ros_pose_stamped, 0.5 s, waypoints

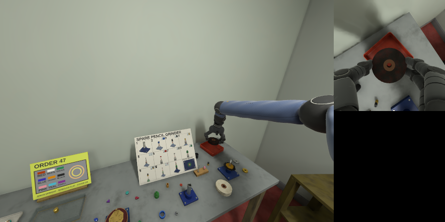R 1062 -114 118, 31 1 -95, 4 -100 0, 78, tips 0 -52 177, 15 49 178, -15 48 178. Base. Camera 148 24 700, 89 28 -35, 30 -95 0
pose: {position: {x: 1.0622, y: -0.1145, z: 0.1179}, orientation: {x: -0.987, y: -0.018, z: -0.157, w: 0.003}}
gripper: {position: 0.0778}
thumb: {thumb_x: 0.0000, thumb_y: -0.0519, thumb_z: 0.1766}
index: {index_x: 0.0152, index_y: 0.0487, index_z: 0.1780}
middle: {middle_x: -0.0152, middle_y: 0.0481, middle_z: 0.1779}
base: {forward: 0.0000, left: 0.0000, turn_left: 0.000}

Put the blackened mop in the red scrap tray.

pose: {position: {x: 1.0913, y: -0.1022, z: 0.0934}, orientation: {x: -0.986, y: -0.017, z: -0.164, w: 0.003}}
gripper: {position: 0.0633}
thumb: {thumb_x: 0.0000, thumb_y: -0.0302, thumb_z: 0.1736}
index: {index_x: 0.0152, index_y: 0.0312, index_z: 0.1760}
middle: {middle_x: -0.0152, middle_y: 0.0305, middle_z: 0.1759}
